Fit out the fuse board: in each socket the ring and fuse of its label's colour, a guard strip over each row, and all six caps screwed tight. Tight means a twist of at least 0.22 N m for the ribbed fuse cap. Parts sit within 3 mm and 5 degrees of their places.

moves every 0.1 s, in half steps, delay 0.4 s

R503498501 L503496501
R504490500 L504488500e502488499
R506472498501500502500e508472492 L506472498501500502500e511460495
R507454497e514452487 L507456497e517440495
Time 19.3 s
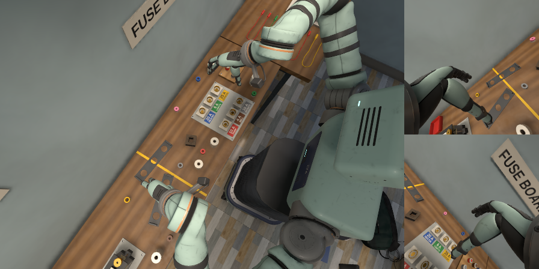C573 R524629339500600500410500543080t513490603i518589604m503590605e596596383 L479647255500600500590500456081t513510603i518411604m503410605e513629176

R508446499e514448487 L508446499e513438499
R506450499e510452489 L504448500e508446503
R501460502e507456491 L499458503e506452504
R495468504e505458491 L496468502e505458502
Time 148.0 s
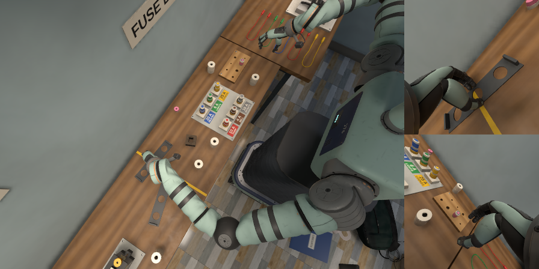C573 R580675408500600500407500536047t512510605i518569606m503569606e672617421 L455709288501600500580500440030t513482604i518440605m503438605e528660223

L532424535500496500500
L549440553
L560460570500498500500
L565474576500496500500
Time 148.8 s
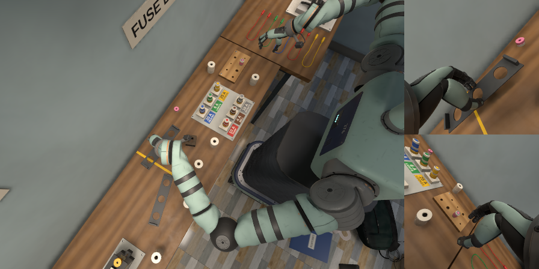C573 R580675408500600500407500536047t512510605i518569606m503569606e672617421 L471689306500600500582500443030t513482604i518440605m503438605e524655226

L568484577502498499500
L568484577499496498500
L568484577
L568484577502498499500
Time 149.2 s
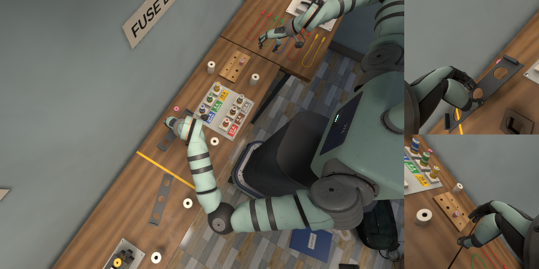C573 R580675408500600500407500536047t512510605i518569606m503569606e672617421 L486687323500600501583501445030t513482604i518440605m503438605e523658237

L567484575
L568484573500498500500
L564486570500496500500
L555488561
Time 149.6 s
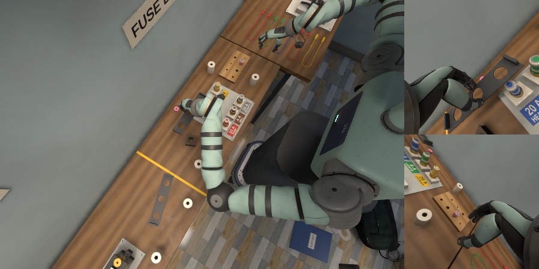C573 R580675408500600500407500536047t512510605i518569606m503569606e672617421 L501684341500600500585500447030t513482604i518440605m503438605e523659253

L544492549
L529506530
L516518512500498500500
L505520502
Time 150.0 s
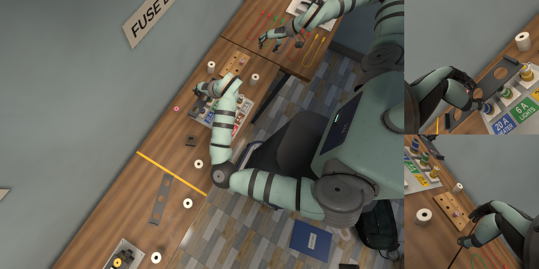C573 R580675408500600500407500536047t512510605i518569606m503569606e672617421 L512682355500600500586500449030t513482604i518440605m503438605e527658270

L502518499
L503514496
L501510497
L501504497
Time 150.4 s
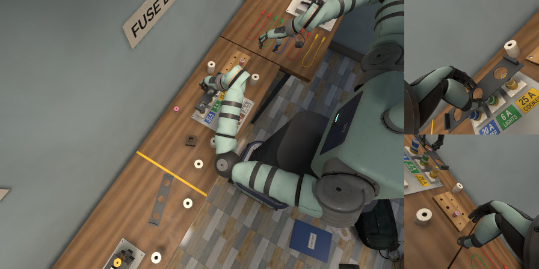C573 R580675408500600500407500536047t512510605i518569606m503569606e672617421 L516686359500600500586500449030t513482604i518440605m503438605e529660275

hold
hold
hold
hold
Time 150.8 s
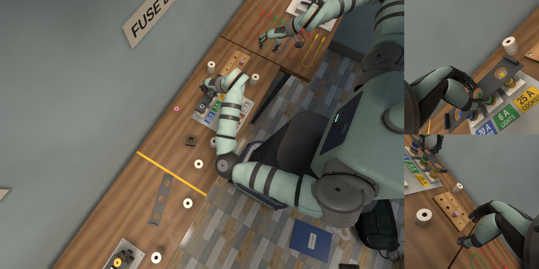C573 R580675408500600500407500536047t512510605i518569606m503569606e672617421 L517688360500600500586500449030t513482604i518440605m503438605e530661274

hold
hold
L500496496
hold
L500496496
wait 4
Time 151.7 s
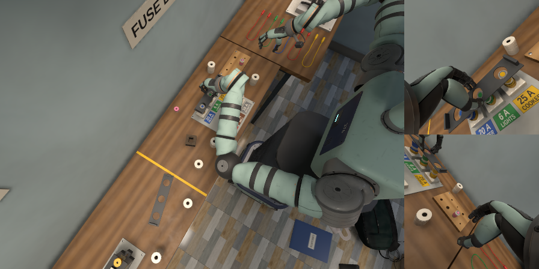C573 R580675408500600500407500536047t512510605i518569606m503569606e672617421 L516688359500600500586500449030t513482604i518440605m503438605e530661274

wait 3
L504510498504502503500
L504524498505502504500
L503534496
L503538496
L501532497
L501520497
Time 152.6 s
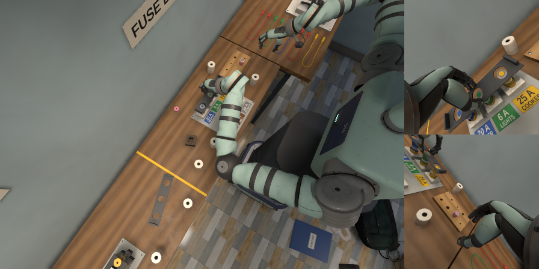C573 R580675408500600500407500536047t512510605i518569606m503569606e672617421 L517692359498600502586502449030t513482604i518440605m503438605e530663273

L502510499
L501506497
hold
hold
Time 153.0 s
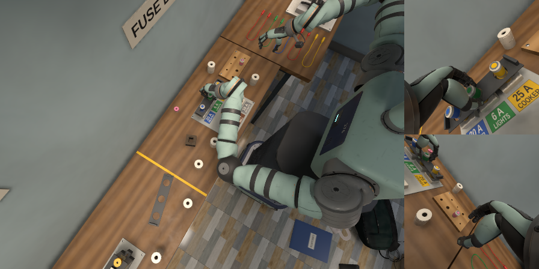C573 R580675408500600500407500536047t512510605i518569606m503569606e672617421 L517698359498600502586502449030t513482604i518440605m503438605e532665272

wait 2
L502498499
L502500499
L501500497
L501500497
L501500497
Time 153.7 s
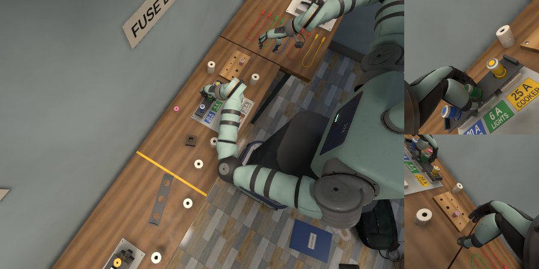C573 R580675408500600500407500536047t512510605i518569606m503569606e672617421 L517700359498600502586502449030t513482604i518440605m503438605e532666272

L501500497
hold
hold
hold
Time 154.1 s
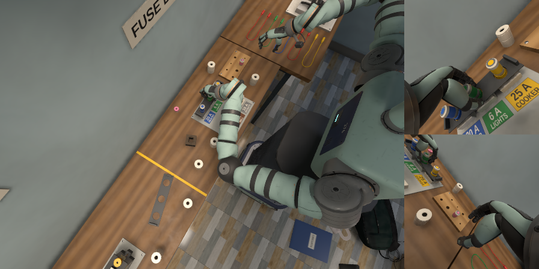C573 R580675408500600500407500536047t512510605i518569606m503569606e672617421 L517700359498600502586502449030t513482604i518440605m503438605e532666272

L501500497
L501504497
L501506497
L501508497
L501506497
